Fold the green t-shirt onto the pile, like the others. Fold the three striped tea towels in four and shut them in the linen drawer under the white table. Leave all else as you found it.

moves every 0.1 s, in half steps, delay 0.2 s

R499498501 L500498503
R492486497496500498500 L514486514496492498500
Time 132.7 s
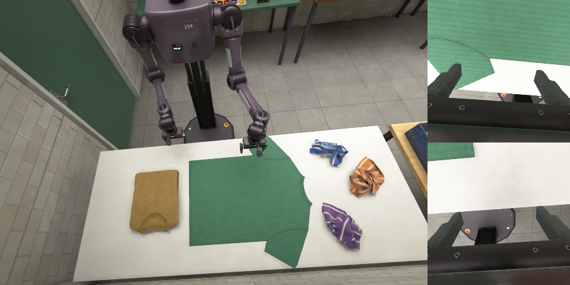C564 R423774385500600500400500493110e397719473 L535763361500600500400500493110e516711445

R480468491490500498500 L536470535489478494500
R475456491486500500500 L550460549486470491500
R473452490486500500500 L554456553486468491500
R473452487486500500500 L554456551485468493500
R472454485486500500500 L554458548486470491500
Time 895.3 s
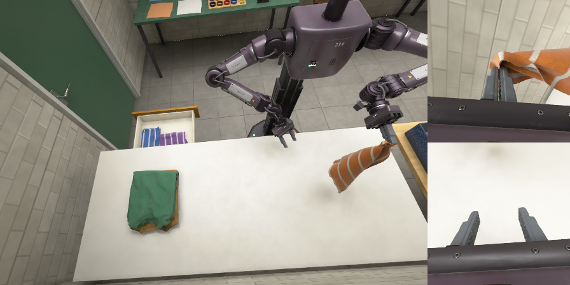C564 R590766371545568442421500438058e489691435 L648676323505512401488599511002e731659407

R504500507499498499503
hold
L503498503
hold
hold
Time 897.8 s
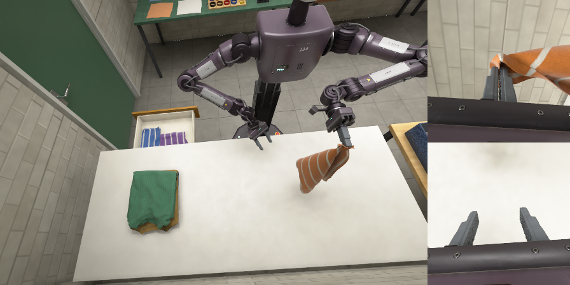C564 R552766369548567443424500435061e453693432 L604672320504507400499600507002e690653399

B503441500
B503444500
B503448500
B503453500
B502458500
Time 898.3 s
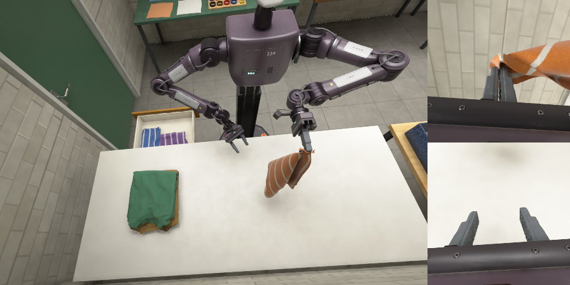C564 R522766366548567443424500435061e420693429 L573671317504507400499600507002e657653396

B502465500
B501472500
R506498503 B501480500
B501488500
hold
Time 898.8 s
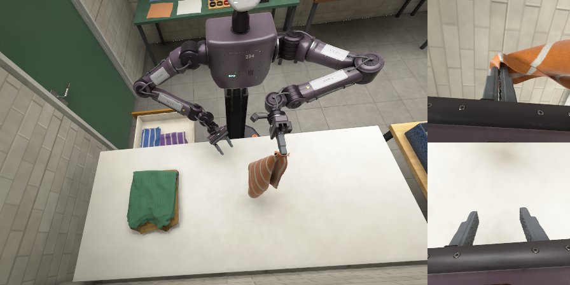C564 R499766364548567443424500435061e398693427 L550671315504507400499600507002e636653394

hold
hold
hold
hold
hold
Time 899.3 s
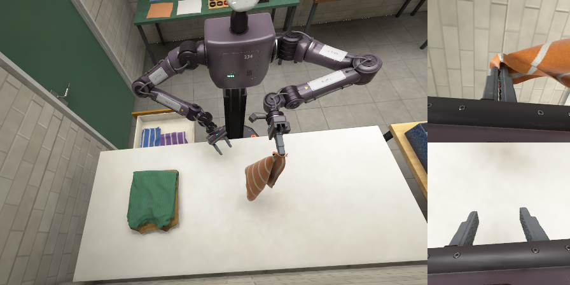C564 R498766364548567443424500435061e395693426 L549672315504507400499600507002e633653394

hold
hold
hold
hold
hold
